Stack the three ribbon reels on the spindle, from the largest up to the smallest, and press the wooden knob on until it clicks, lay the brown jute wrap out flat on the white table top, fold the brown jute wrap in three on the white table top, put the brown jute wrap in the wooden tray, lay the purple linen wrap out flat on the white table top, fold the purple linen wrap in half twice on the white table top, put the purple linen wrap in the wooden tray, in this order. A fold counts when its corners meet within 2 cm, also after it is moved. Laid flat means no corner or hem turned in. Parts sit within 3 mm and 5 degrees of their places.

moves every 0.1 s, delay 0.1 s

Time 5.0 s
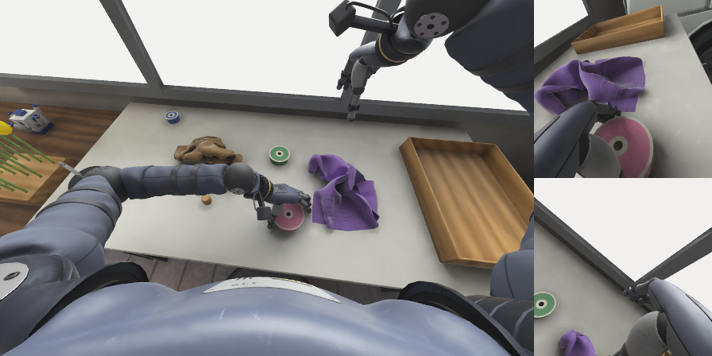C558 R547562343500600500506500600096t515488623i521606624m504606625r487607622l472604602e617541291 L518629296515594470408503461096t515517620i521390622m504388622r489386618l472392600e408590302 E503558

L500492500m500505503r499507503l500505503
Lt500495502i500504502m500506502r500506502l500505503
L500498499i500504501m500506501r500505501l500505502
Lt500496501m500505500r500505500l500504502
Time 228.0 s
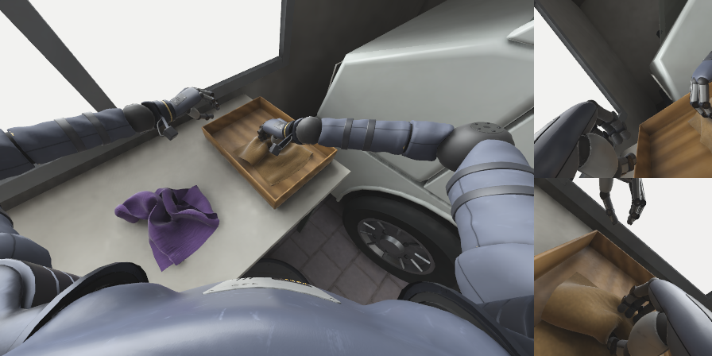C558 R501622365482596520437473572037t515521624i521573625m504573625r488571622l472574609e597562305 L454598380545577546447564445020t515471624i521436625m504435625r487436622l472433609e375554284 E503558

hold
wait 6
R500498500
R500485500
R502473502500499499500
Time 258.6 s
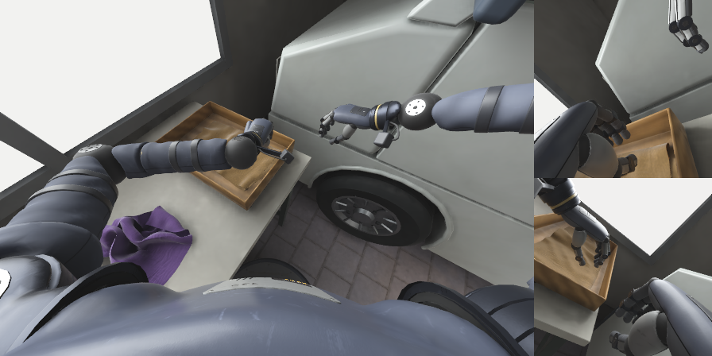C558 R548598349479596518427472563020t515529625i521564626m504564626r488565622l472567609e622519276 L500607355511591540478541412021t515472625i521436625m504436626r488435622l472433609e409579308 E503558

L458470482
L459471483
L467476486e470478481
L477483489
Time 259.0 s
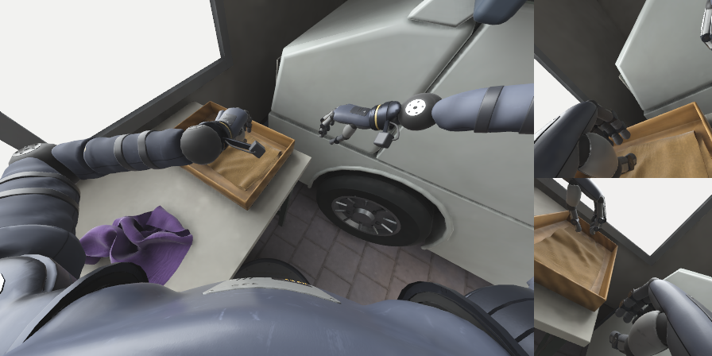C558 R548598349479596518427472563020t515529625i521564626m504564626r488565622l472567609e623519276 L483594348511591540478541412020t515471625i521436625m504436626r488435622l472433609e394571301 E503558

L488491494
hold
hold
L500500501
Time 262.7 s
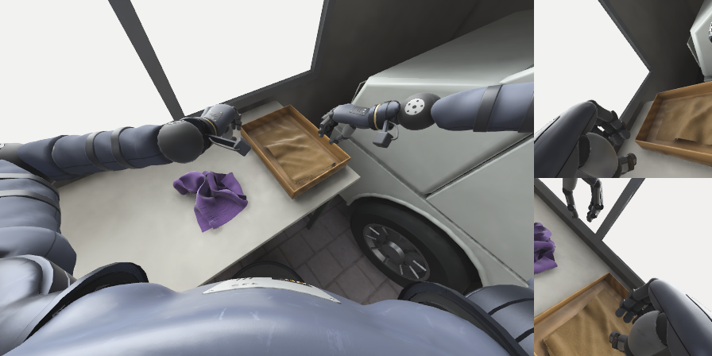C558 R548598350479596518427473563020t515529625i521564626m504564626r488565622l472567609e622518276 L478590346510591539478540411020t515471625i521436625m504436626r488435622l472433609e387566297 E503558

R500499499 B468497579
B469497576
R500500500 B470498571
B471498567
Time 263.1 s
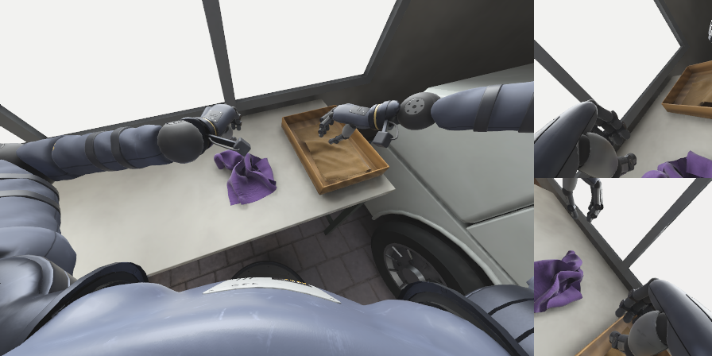C558 R548598350479596518427473563020t515529625i521564626m504564626r488565622l472567609e622518276 L478590346510591539478541411020t515471625i521436625m504436626r488435622l472433609e387566297 E503558

B474498564
B476498559
B479498550
R501500501 L501500501 B483499541
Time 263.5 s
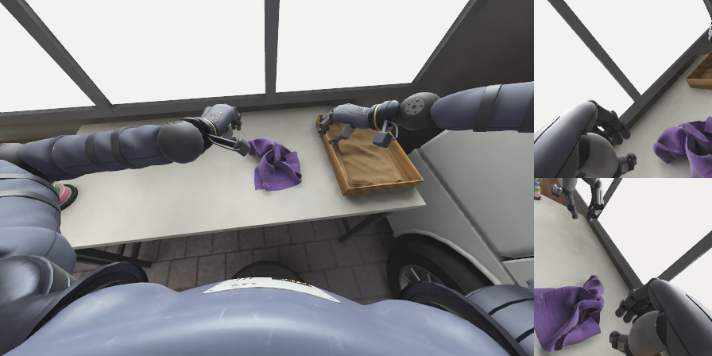C558 R548598350479596518427473563020t515529625i521564626m504564626r488565622l472567609e622518277 L478590346510591539478541411020t515471625i521436625m504436626r488435622l472433609e387566297 E503558

R502500500 B486499533
B489499526
B493499517
R501500500 L501500501 B498499508
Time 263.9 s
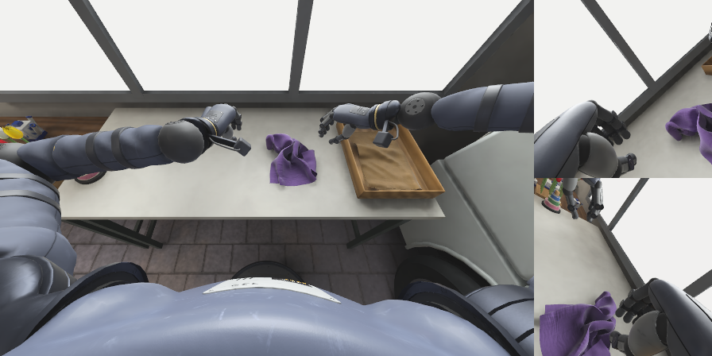C558 R548598350479596518427473563020t515529625i521564626m504564626r488565622l472567609e622518276 L478590346510591539478541411020t515471625i521436625m504436626r488435622l472433609e387566297 E503558

hold
hold
L501500500
L500500498500501500500
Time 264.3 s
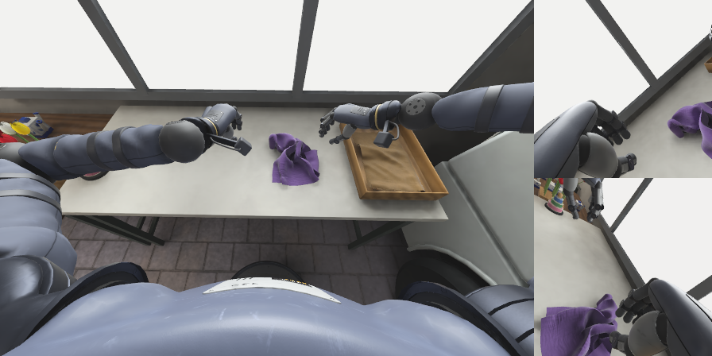C558 R548598349479596518427473563020t515529625i521564626m504564626r488565622l472567609e622518276 L478590346510591539478540411020t515471625i521436625m504436626r488435622l472433609e387566297 E503558

hold
hold
L500500501
hold
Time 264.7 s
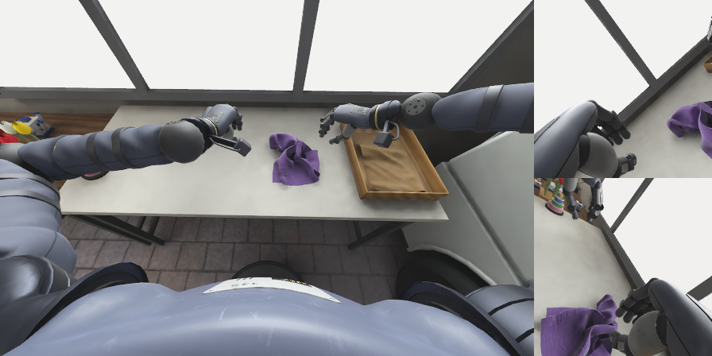C558 R548598350479596518427472563020t515529625i521564626m504564626r488565622l472567609e622518276 L478590346510591539478541411020t515471625i521436625m504436626r488435622l472433609e387566297 E503558

hold
B500500500
R498499500500500501500
R494498501502501503500
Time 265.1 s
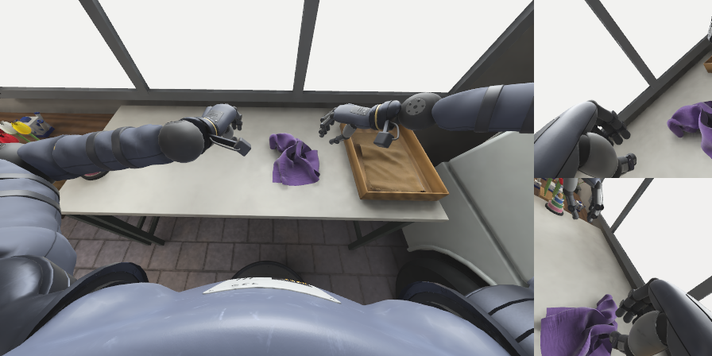C558 R548598350479596518427472563020t515529625i521564626m504564626r488565622l472567609e622518276 L478590346510591539478540411020t515471625i521436625m504436626r488435622l472433609e387566297 E503558

R490495503504502506500
R486492504505503509500
R484490506506505511500
R486489508507508511500e507519500
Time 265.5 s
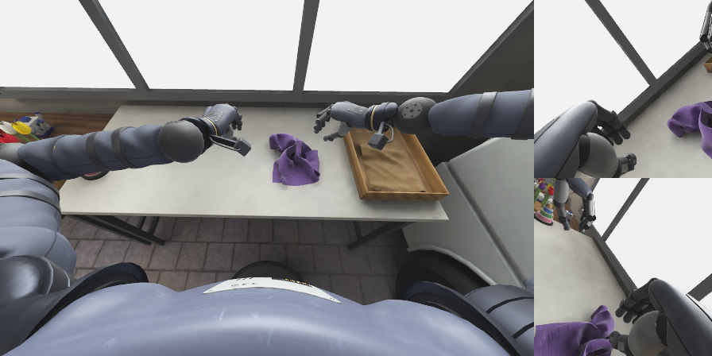C558 R542595351470592524433461563020t515529625i521564626m504564626r488565622l472567609e624522276 L478590346510591539478540411020t515471625i521436625m504436626r488435622l472433609e387566297 E503558

R491489509507512510500e509523497
R499492509505515509500e510525495
R507497507502517507500e510526493
R515503504499519503500e510527491
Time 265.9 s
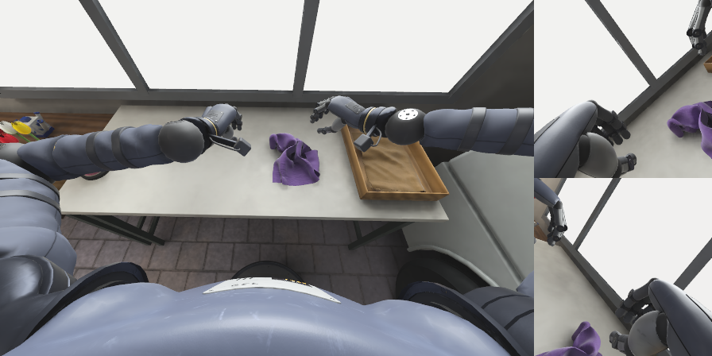C558 R540591356463584539453447570020t515529625i521564626m504564626r488565622l472567609e627531275 L478590346510591539478540411020t515471625i521436625m504436626r488435622l472433609e387566297 E503558

R521511499496519499500e511526488
R525517492492517495500e508524488
R526522485488514493500e507522487
R524524479485511491500e507519487
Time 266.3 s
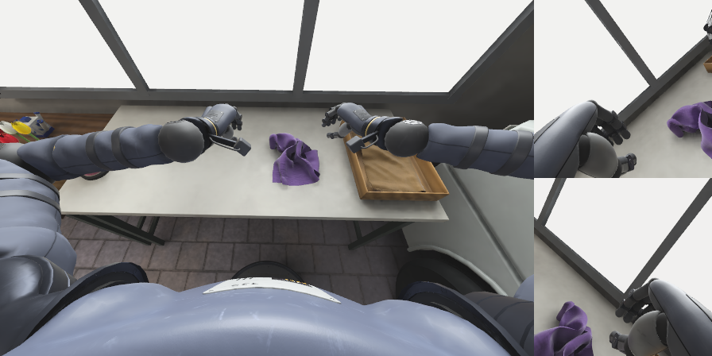C558 R550596354477589539473455585020t515529625i521564626m504564626r488565622l472567609e631542270 L478590346510591539478540411020t515471625i521436625m504436626r488435622l472433609e387566297 E503558

R522524474484508491500e506513488
R519522472485505491500e505510487
R515517473486502492500e504508489
R510513477488500494500e503506492
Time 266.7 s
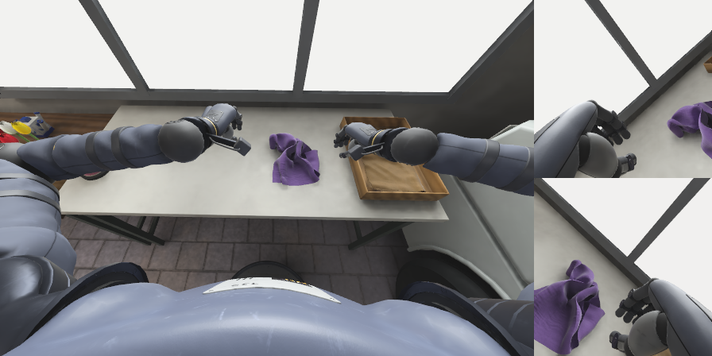C558 R560607342493598520478479595020t515529625i521564626m504564626r488565622l472567609e634549264 L478590346510591539478540411020t515471625i521436625m504436626r488435622l472433609e387566297 E503558

R507509484492500496500e502505494
R503505491495500498500e501504497
hold
R500500500
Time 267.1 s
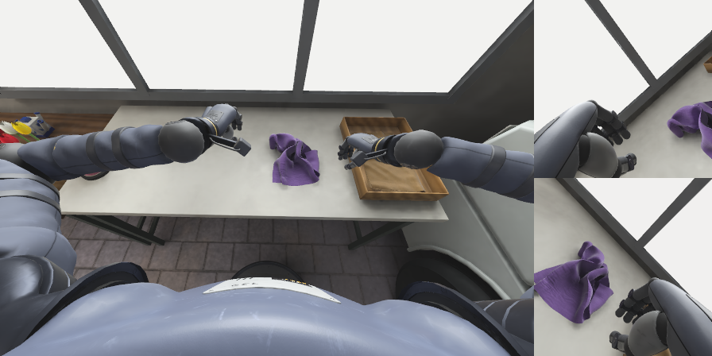C558 R563611335498600509477491597020t515529625i521564626m504564626r488565622l472567609e635551261 L478591346510591539478540411020t515471625i521436625m504436626r488435622l472433609e387566297 E503558

R500500500
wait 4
R501500500
hold
hold
L501502500
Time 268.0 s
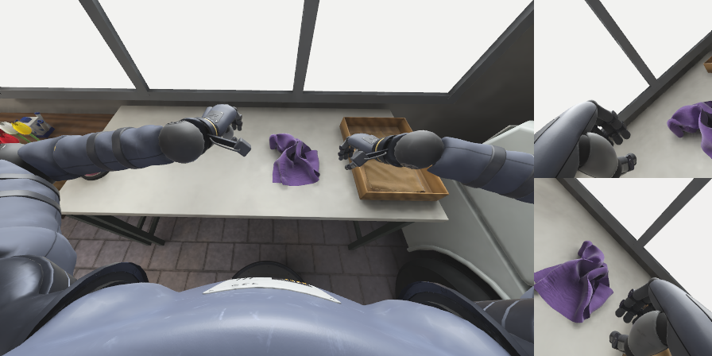C558 R563611336498600509477491597020t515529625i521564626m504564626r488565622l472567609e635551261 L478591346510591539478540411020t515471625i521436625m504436626r488435622l472433609e387566297 E503558

L507511501500501500500
L514522502500503500500
L521532503500504500500
L524538504501504500500
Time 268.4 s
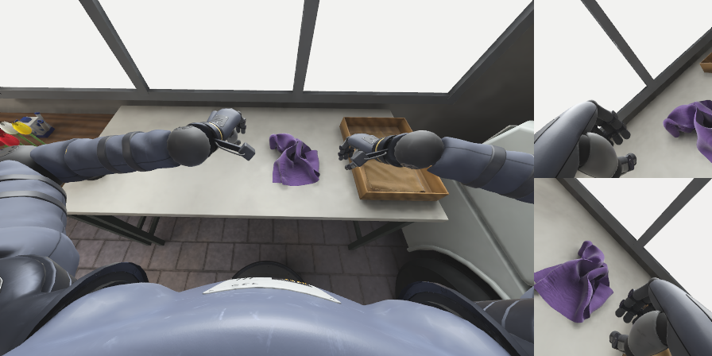C558 R563611336498600509477491597020t515529625i521564626m504564626r488565622l472567609e635551261 L481595347511591539476540412020t515471625i521436625m504436626r488435622l472433609e389569298 E503558

L526540504501505500500e518523506
L526540504501505500500e517522505
L525540504501505500500e518522503
L525540504500505499500e519521502
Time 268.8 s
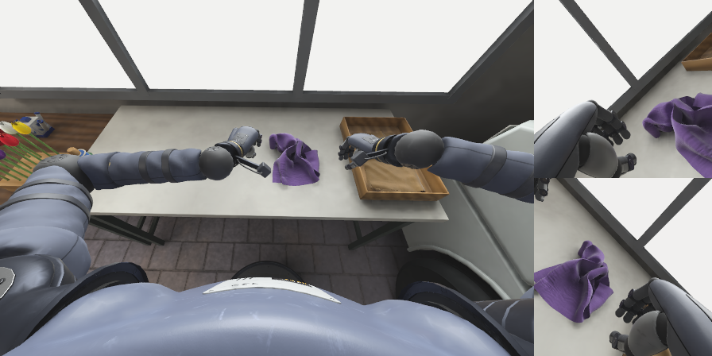C558 R563610335498600509477491597020t515529625i521564626m504564626r488565622l472567609e635551261 L493612348514591539470541414020t515471625i521436625m504436626r488435622l472433609e397579300 E503558

L526540504500505499500e520521502
L526540503501505500500e521521501
L525540503501505500500e521520500
L522541503501505500500e520520498
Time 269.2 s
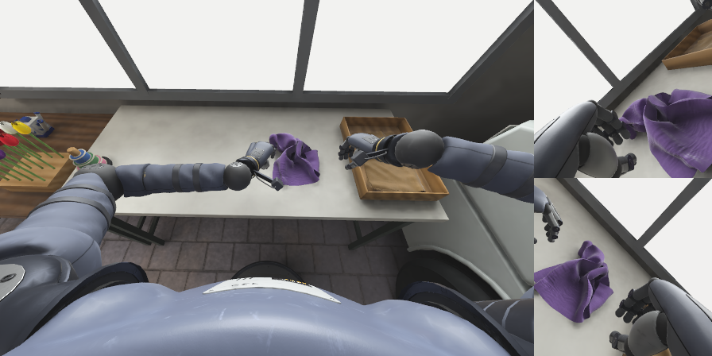C558 R563610335498600509477491597020t515529625i521564626m504564626r488565622l472567609e635551261 L504630350517591538463542417020t515471625i521436625m504436626r488435622l472433609e406589301 E503558

L515540503e516519495
L508537501500501500500e512517493
L503529500e507513493
L500520500
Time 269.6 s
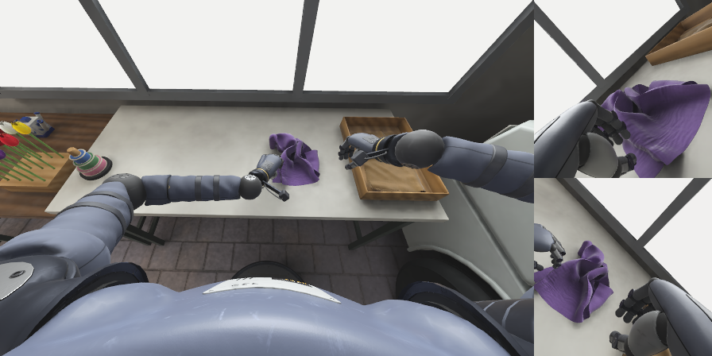C558 R563610335498600509477491597020t515529625i521564626m504564626r488565622l472567609e635551261 L511648351519591538459542419020t515471625i521436625m504436626r488435622l472433609e414597300 E503558

L500510500
Lt500501500
hold
Lt500503500
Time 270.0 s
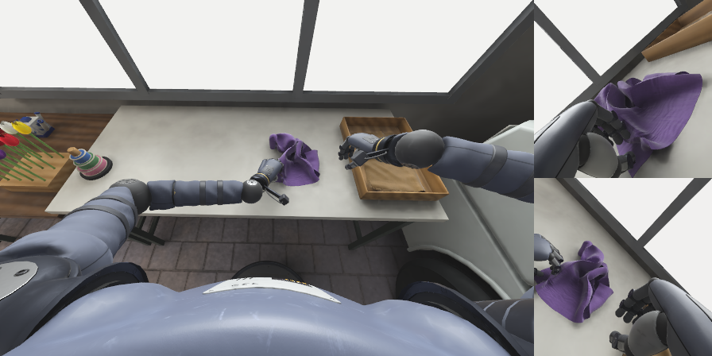C558 R563610336498600509477491597020t515529625i521564626m504564626r488565622l472567609e635551261 L512653352519591538459542419017t515468624i521436625m504436626r488435622l472433609e415599299 E503558

L497502500t500504501
L487501499t500505501
L474501498t500506501
L466501497e471491490
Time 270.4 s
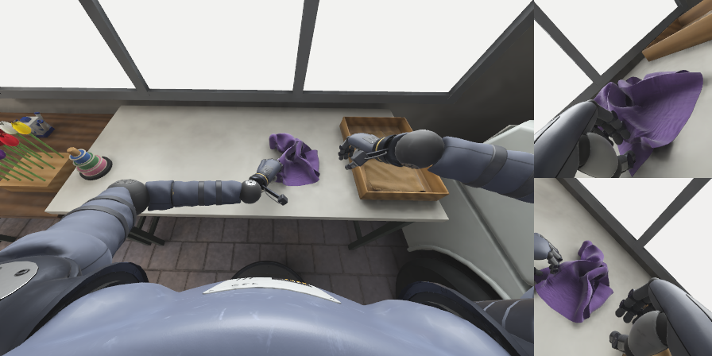C558 R563610336498600509477491597020t515529625i521564626m504564626r488565622l472567609e635551261 L509653351519591538459542419017t515468624i521436625m504436626r488435622l472433609e413599298 E503558

L463501497t499507501e470489489
L463501498e470488487
L464502498t499506502e471488485
L464502497t499507502e472488484
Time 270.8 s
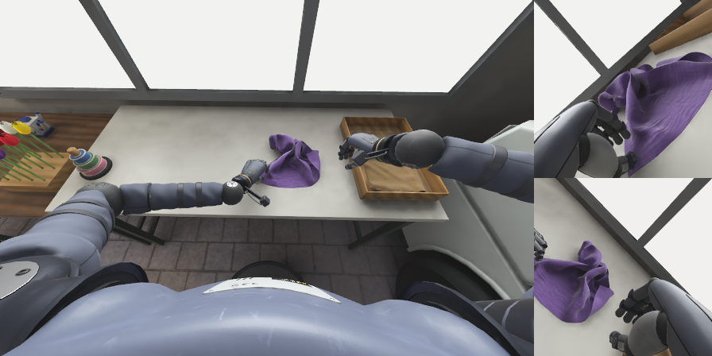C558 R563610336498600509477491597020t515529625i521564626m504564626r488565622l472567609e635551261 L495653350519591538459542419019t516469624i521436625m504436626r488435622l472433609e401595293 E503558

L463502497t498507502e473488483
L462502497e474487483
L462502497t498508501
L462503497t497508501
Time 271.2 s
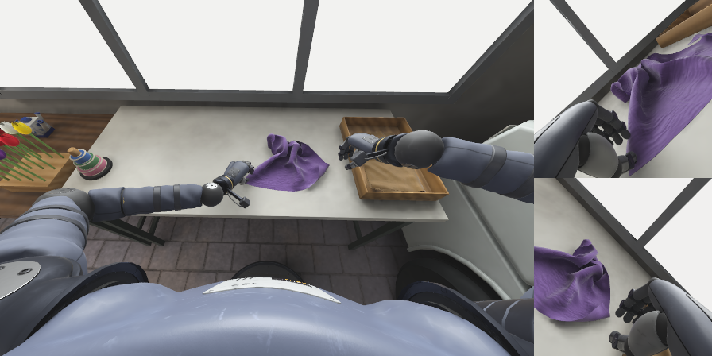C558 R563610336498600509477491597020t515529625i521564626m504564626r488565622l472567609e635551261 L480653349519591538459543419019t516469624i521436625m504436626r488435622l472433609e389589286 E503558

L462503498
L463502497
L464502497t497509501
L469503498e485487485
